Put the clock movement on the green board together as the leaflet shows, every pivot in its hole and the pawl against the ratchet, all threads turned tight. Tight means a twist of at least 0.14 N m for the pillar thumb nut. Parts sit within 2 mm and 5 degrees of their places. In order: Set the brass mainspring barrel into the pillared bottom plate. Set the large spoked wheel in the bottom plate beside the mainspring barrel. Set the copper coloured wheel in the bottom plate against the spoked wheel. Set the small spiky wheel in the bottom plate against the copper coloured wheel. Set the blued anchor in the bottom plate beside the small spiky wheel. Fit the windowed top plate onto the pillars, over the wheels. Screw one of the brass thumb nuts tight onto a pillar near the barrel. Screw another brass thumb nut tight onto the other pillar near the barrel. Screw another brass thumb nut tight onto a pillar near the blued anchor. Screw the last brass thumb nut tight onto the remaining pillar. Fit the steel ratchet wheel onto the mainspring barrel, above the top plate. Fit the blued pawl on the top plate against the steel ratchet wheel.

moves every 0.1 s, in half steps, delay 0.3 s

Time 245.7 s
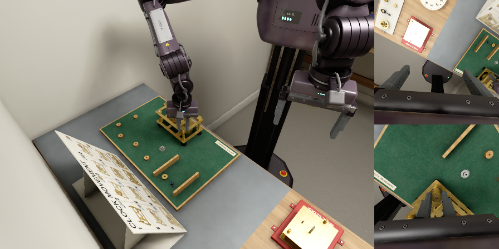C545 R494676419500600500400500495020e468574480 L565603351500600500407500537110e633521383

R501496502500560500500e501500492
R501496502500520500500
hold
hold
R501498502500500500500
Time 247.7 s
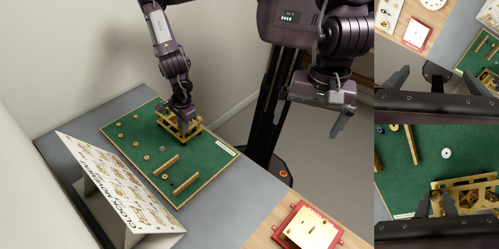C545 R493676419500600500432500573026e468575481 L565603351500600500407500537110e633521383

R503498500498396501500
R504498502500394500500
R504498502500394500500
R501498502500396500500e499490488
R501498502500396500500
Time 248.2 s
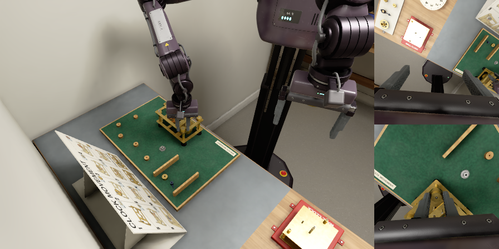C545 R493676419500600500400500493026e468574480 L565603351500600500407500537110e633521383

R503498500498396501500
R504498502498396501500
R501498502501396502500
R501498502501396502500e500488486
R503498500500394500500
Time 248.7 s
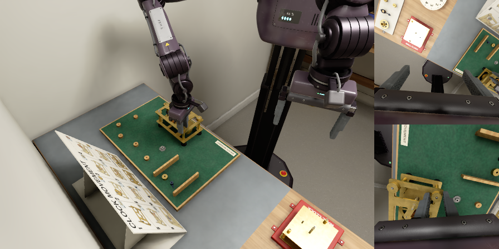C545 R493676419501600500453500412026e468572479 L565603351500600500407500537110e633521383

R504498499500394500500
R504498502500396500500
R502498503500396500500
R502498503500394500500e500490490
R503498500499394498500
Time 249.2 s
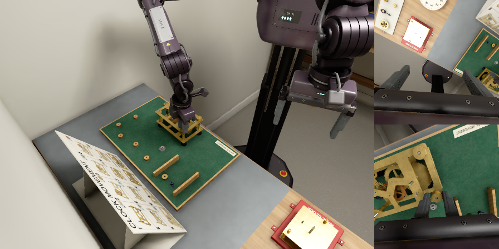C545 R493676419500600501558501419026e467570477 L565603351500600500407500537110e633521383

R502498499499396498500
R501498502500396500500
R503496500498396501500e501486487
R504498502500396500500
R504498502500396500500
